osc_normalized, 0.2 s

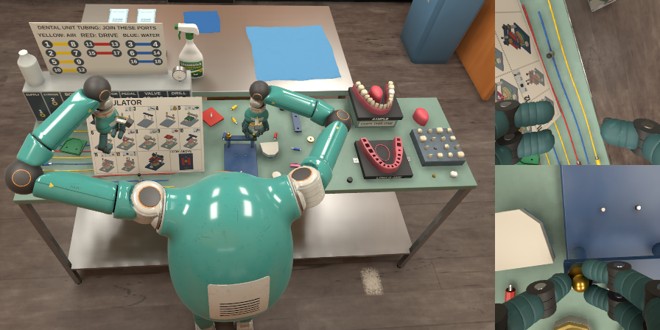R 450 -168 97, 0 1 -100, 13 99 1, 8, tips 0 -13 145, 12 12 145, -12 12 146. L 289 331 310, 0 0 -100, -91 41 0, 32, tips 0 25 129, 12 -24 130, -12 -24 130. Base. Camera -618 119 1387, 57 -15 -81, -17 -98 6

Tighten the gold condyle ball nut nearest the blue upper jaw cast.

[0.009, -0.002, 0.000, -0.001, 0.001, 0.463, 0.75, 0.000, -0.010, 0.000, 0.000, 0.008, 0.000, 0.000, 0.011, -0.001, 0.000, 0.000, 0.000, 0.000, 0.000, 0.000, 0.50, 0.000, 0.000, 0.000, 0.000, 0.000, 0.000, 0.000, 0.000, 0.000, 0.000, 0.000, 0.000]
